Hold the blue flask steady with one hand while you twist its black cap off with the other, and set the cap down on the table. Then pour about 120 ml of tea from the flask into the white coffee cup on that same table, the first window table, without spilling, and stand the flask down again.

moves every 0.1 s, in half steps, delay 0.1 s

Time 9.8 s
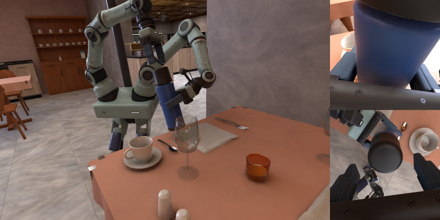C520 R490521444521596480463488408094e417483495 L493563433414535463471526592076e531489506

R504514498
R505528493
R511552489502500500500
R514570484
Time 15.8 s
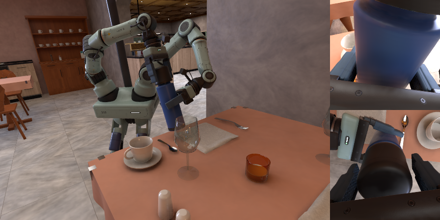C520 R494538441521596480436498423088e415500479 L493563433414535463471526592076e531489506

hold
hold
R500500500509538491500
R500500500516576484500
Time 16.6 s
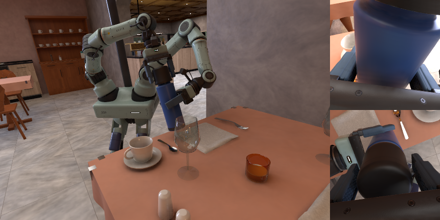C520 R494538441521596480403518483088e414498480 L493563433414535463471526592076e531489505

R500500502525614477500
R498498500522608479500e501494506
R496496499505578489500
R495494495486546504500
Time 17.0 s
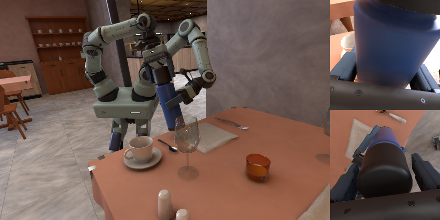C520 R494537440520596479416528546088e415497481 L493563433414535463471526592076e531489506

R495492495472522516500
R493490495466514520500
R491488493464512521500
R491488495468510520500
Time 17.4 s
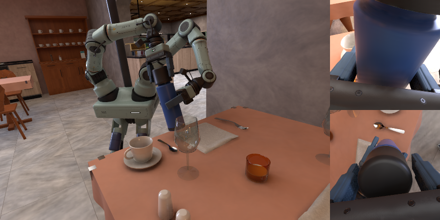C520 R493536439505590458419528551088e418493486 L493563433414535463471526592076e531489506

R494492497479506513500
R498496498
hold
R500500498498500500460
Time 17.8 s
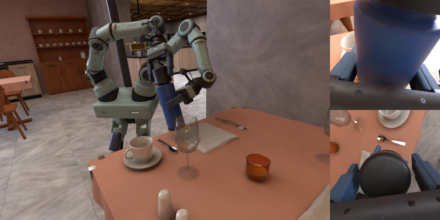C520 R492535439501588452418528550088e420492488 L493563433414535463471526592076e531489506

R500500500498500500460
R500500502500500500460
R500500502500500500490
R500500500500498500490
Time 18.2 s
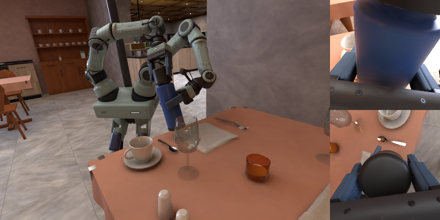C520 R492535439500587451418528550074e420492488 L493563433414535463471526592076e531489506

R500500500497484504490
R502500500495470507500
R502500500491458509500
R502498500491456509500
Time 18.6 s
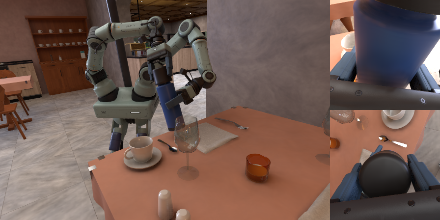C520 R493535439505586449411527538074e417491488 L493563433414535463471526592076e531489506

R504498499491454509500
R504498499491454511500e468496486
R504500501491454511500
R504500501491454509500
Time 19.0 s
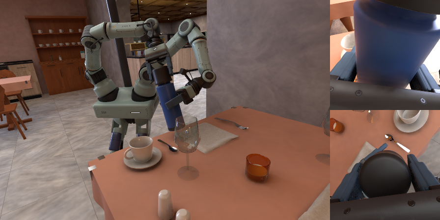C520 R493534439514583447403523510074e412489486 L493563433414535463471526592076e531489506

R504500501491454509500
R504500501491454509500
R504500503491454511500
R502500502491454511500
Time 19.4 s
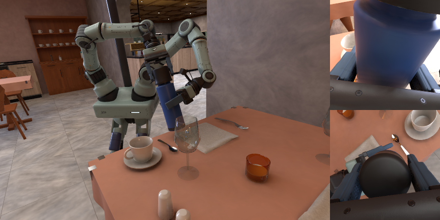C520 R494534439525581447403517482074e406489484 L493563433414535463471526592076e531489505

R502494502491454509500
R501490504491458509500
R501490504493470505500
hold
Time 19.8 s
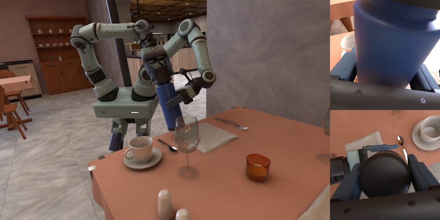C520 R495533439534580450411510456074e401489483 L493563433414535463471526592076e531489505

hold
hold
hold
hold
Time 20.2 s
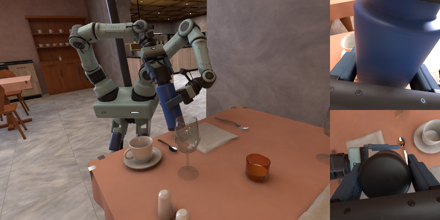C520 R495533439534580450411510455074e401489483 L493563433414535463471526592076e531489505

R496486502
R493470507
R487444512e491486511
R479426513
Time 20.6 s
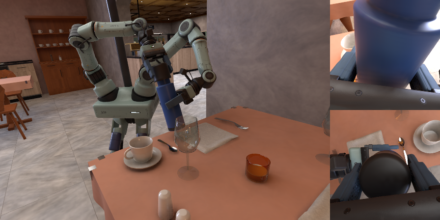C520 R494529440534580450411510455074e400487484 L493563433414535463471526592076e531489505

R466424502502506502500
R452436486502510502500
R432466458504518503500 L496498499504498501500
R417494436506524503500 L490498497510496503500
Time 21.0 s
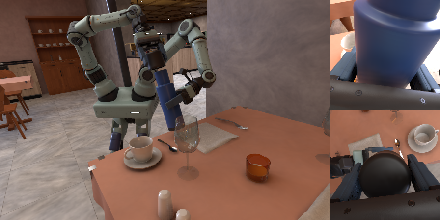C520 R486517438531581450409510460074e396484487 L493563433414535463471525592076e531489505

R409522419509528505500 L477498495521494505500
R406536411507528505500 L467498494531492508500
R410548411507526505500e473526475 L459500493537492509500
R416556410507522505500 L455500494542490511500
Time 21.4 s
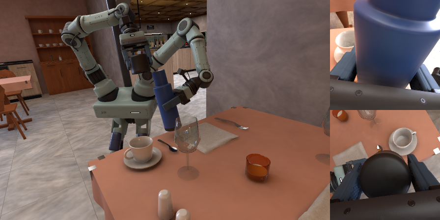C520 R468524422519584449403509478074e391486484 L487564432414537466465505594076e529487503

R422566413509520505500 L453502498542490511500
R426572413507518505500 L454502500544490511500
R433580416506516503500 L452504502544490511500
R435584418506514503500 L452506502544488511500
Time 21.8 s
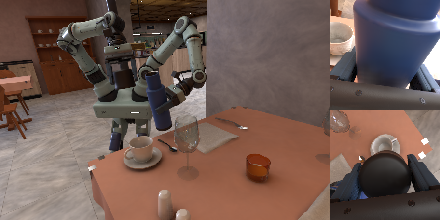C520 R456537406512587452401507488074e388493479 L478565432413540471460478589076e525486499

R442588421506512503500 L452506504544488511500
R444592422506510503500 L452508504544488511500
R450598426506508503500 L452512504544490511500
R453602429506506503500 L454516500544490511500
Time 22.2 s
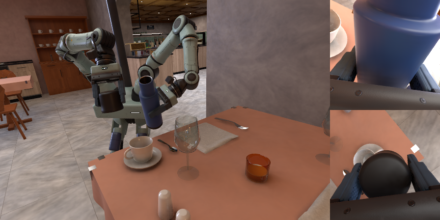C520 R446553393507589455400505495074e388502473 L470567432412541476457452577076e523485496

R460608437509504505500e516578466 L453518498544490511500
R465612444509504505500 L455520496544488511500
R477618459511500507500 L455522494542488511500
R488620471509498507500 L459524493539490509500
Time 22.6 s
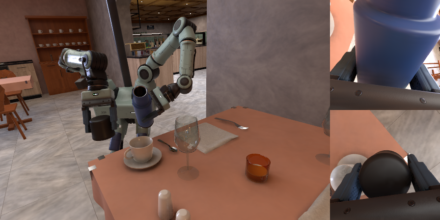C520 R441570384504592460400503497074e392516467 L463570432411541480456434561076e524489491

R498618486509496507500 L469518494531492508500
R503608494507496505500 L479512495521494505500
R504588499 L490506497510496503500
R502568502
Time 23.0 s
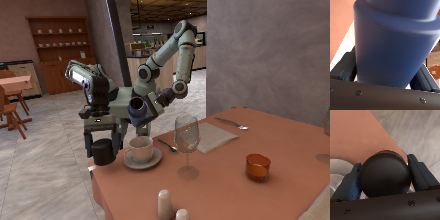C520 R441590382502594465400500494074e398528465 L458573431410540483457424548076e524492487

R500544500 L500498500504500499500
R500526500
R500510500
hold
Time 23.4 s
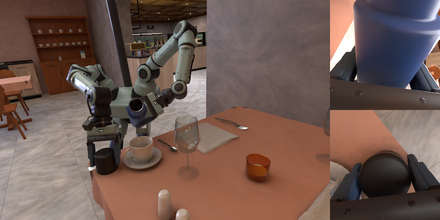C520 R441595382502593464400500494074e398530464 L458573431410541483457423547076e524492487

hold
R500500500
hold
hold
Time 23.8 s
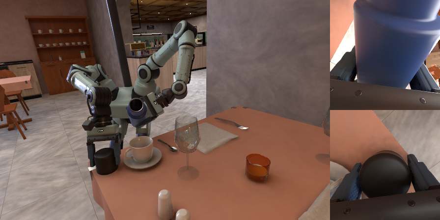C520 R441595382502593464400500494074e398530464 L458573431410541483457423547076e524492487

hold
hold
hold
hold
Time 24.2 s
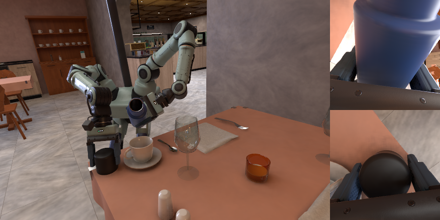C520 R441595382502593464400500494074e398530464 L458573431410541483457423547076e524492487

hold
R500500500500500500510
R500500500500500500507
hold
R500494502
R499484504
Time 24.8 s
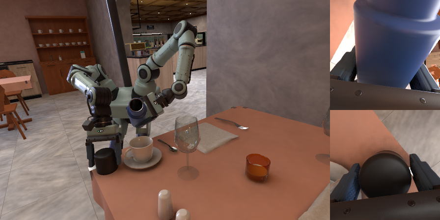C520 R441595382502593464400500494081e398530464 L458573431410541483457423547076e524492487

R499460504
R497432504500498498512
R495408509499494496500
R490394513501492494500
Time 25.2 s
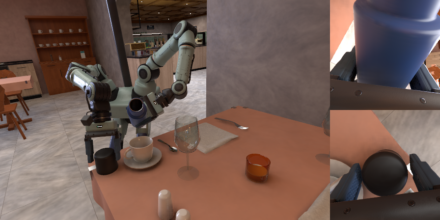C520 R441588383503593464400500494093e395524465 L458573431410541483457423547076e524492487

R488390520501488490500
R493388527500484486500
R502388534500480486500
R513388541500478486500e456450520
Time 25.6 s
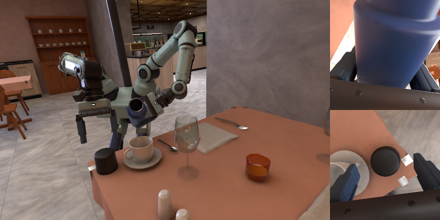C520 R439568386511593465401507486093e387512468 L458573431410541483457423547076e524492487

R521394542502478486500
R523400539502478486500
R520418532500480488500
R515438522501486490500
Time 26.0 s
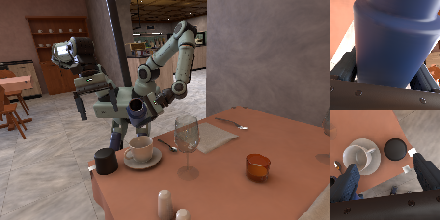C520 R443550393524592467405515473093e382506471 L458573431410541483457423547076e524492487

R510464513501492494500
R505482505501496496500
hold
R500500500
